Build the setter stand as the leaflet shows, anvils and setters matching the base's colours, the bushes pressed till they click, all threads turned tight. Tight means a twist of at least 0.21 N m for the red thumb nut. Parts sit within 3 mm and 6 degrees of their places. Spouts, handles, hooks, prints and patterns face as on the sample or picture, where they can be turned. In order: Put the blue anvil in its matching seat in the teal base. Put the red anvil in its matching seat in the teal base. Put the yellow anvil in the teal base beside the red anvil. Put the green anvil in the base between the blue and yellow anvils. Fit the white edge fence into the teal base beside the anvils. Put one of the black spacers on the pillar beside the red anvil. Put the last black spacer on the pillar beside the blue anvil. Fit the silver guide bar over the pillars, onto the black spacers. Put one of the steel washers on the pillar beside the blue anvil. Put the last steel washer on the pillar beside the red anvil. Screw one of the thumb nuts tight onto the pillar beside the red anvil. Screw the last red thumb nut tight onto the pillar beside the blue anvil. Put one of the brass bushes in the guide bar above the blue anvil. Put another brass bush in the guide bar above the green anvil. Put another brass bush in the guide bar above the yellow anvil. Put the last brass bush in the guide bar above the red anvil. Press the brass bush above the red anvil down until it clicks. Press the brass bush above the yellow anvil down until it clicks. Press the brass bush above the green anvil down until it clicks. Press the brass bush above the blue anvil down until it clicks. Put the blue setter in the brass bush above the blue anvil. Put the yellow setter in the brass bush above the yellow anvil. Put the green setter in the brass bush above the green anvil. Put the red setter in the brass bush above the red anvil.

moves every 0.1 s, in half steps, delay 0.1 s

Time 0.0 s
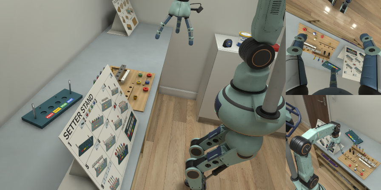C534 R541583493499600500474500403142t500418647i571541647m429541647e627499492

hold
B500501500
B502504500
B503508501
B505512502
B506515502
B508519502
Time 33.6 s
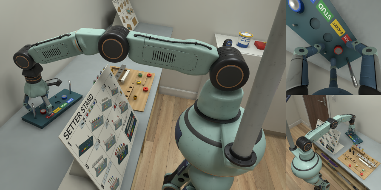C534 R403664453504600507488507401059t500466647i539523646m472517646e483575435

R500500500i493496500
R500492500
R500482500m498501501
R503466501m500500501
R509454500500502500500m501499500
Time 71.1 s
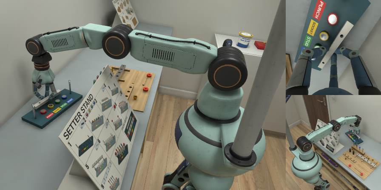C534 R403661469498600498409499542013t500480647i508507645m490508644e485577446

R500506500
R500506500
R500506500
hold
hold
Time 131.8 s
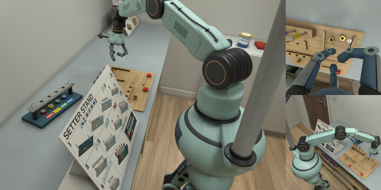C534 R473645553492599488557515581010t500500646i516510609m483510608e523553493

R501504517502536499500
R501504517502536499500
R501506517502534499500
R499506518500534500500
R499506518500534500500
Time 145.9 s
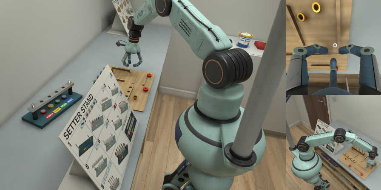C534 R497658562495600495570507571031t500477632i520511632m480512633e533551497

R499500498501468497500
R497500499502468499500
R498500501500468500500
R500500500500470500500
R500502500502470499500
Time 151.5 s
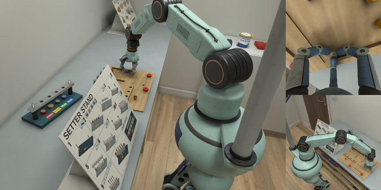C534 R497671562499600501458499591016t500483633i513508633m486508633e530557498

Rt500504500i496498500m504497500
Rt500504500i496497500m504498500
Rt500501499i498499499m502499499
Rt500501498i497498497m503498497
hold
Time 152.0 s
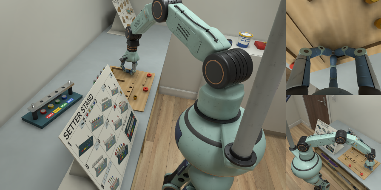C534 R497671562499600501458499591010t500487633i511506633m489506633e530557498

R500502500
R500494500i497499498m503499498
R499486498500496500500
R499478498500488500500
R495474498500478500500
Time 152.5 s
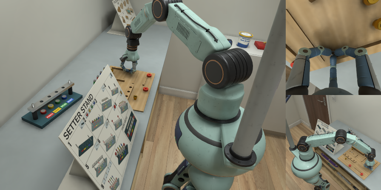C534 R497669562499600501456499590010t500486632i511506633m489506633e530556498

R486474493500470500500
R477472489500466500500
R470474483497464499500
R461474478497462499500
R456476476500464500500
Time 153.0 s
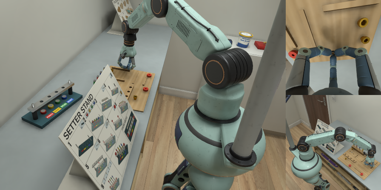C534 R491661559500600500431500573010t500486632i511506633m489506633e528552495

R451476470500464500500
R449476466500464500500
R445474462500464500500
R440474457498464501500
R440474455498464501500
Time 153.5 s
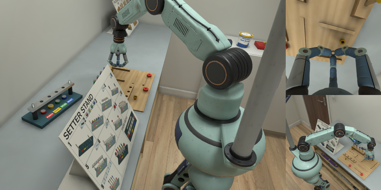C534 R477654549500600500410499544010t500486632i511506633m489506633e522548489

R438474452500464500500
R436474448500464500500
R437476445498464501500
R442476446498464501500
R443476445500464500500
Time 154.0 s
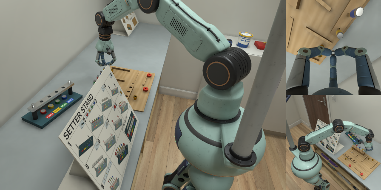C534 R459647535500600500401500511010t500486632i511506633m489506633e514545480

R443478443500462500500
R444480440500462500500
R445480439500464500500
R446480437498464501500
R447482434498464501500
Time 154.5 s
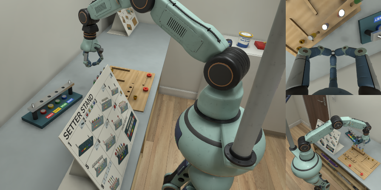C534 R444641519500600500403500475010t500486632i511506633m489506633e507542471

R449484433500464500500
R453488432500464500500
R454492429498464501500
R457498432498464501500
R463508440500462500500
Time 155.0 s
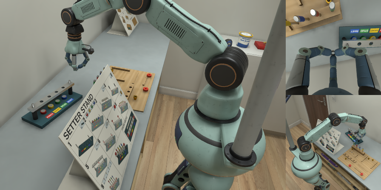C534 R432638502500600500415500447010t500486632i511506633m489506633e501541461

R474520453500468500500
R483528468500476500500
R492528484500484500500
R498524496
R500520500
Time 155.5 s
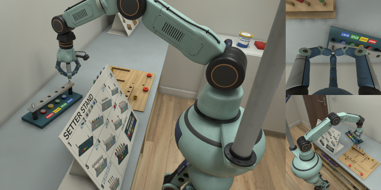C534 R425643490500600500433500426010t500486632i511506633m489506633e497545456

R501512502
R501508502
hold
R500502500
hold
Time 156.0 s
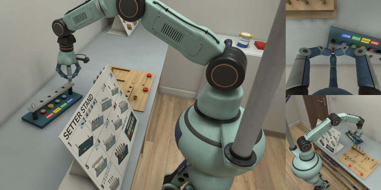C534 R425647490500600500433500426010t500486632i511506633m489506633e496546456

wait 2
R498504501501500502500
R498508501
R498508501501500502500
R498508501
R500508500
R500508500
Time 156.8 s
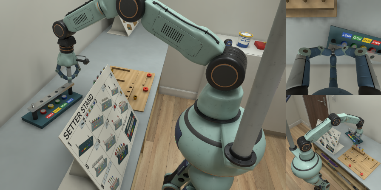C534 R425648490499600501433500426010t500486632i511506633m489506633e496547456

R500512500
R500516500
R500514500
R500512500
hold
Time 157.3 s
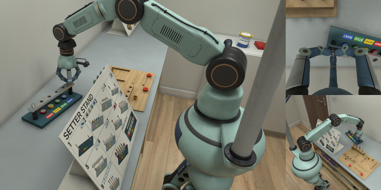C534 R425651490499600501433500426010t500486632i511506632m489506633e495549457

hold
hold
Rt500501500i498499499m502499499
Rt500499500i499500500m501500500
Rt500498500i502501500m498501500
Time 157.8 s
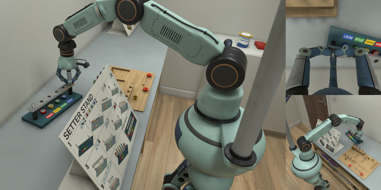C534 R425652490499600501433500426010t500486633i511506633m489506633e495549457

Rt500495500i504502500m496502500
Rt500490500i510506500m490506500
Rt500492500m492505500
hold
hold
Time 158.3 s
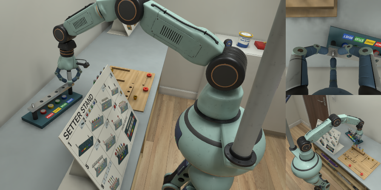C534 R425652490499600501433500426027t500477633i518510632m481510632e495549457

hold
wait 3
R500494500
R500482500
R504470500500504500500
R511462499500510500500
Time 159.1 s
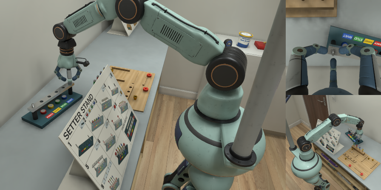C534 R425650490499600501433500426032t500476632i521512633m479512633e496548456

R526464499500520500500
R547472498500528500500
R560482496500532500500
R565490496499534498500
R565494496499534498500
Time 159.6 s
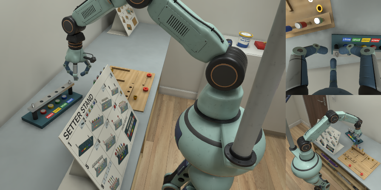C534 R436642490498600501417499444032t500476632i521512633m479512633e502535455

R567498497499536498500
R567500497499534498500
R565502498499534498500
R564504501499534498500
R564508505499534498500
